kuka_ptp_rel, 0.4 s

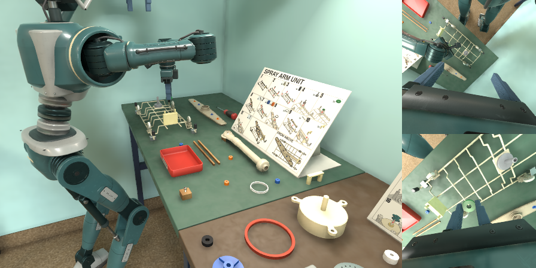R joints 97 46 -97 122 -87 86 -58, 376 -155 142, 1 -1 -100, 73 68 0, 29. L joints 141 3 -93 66 -42 110 -109, 351 -27 493, 0 2 -100, -1 100 2, 110. Torso joints 391. Base. Camera -358 -994 466, 68 60 -42, 66 -75 0

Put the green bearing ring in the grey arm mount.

R: PTP_REL {A1 -1.86, A2 -17.40, A3 1.25, A4 -12.38, A5 0.19, A6 -0.66, A7 1.39}
R: GRIP(1.4)
L: PTP_REL {A1 0.00, A2 0.00, A3 0.01, A4 0.08, A5 0.01, A6 -0.05, A7 0.05}
